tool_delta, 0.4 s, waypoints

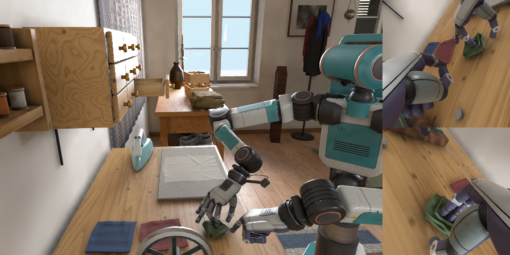R 94 546 699, -11 99 -8, -80 -14 -58, 38, tips 16 15 122, 21 68 123, 4 68 123, -14 120 112, -32 109 94. L 155 485 527, -16 99 2, 84 15 -52, 0, tips 33 -78 94, 29 -110 116, 5 -29 74, -8 -26 69, -19 -28 64. Camera 570, 0 31 95, 100 0 0

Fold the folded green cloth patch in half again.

R500499503501500500499t500500500i500498500m500500500r500500500l500500500 L523455547503500515500t500500500i500501500m500500500r500500501l501499500
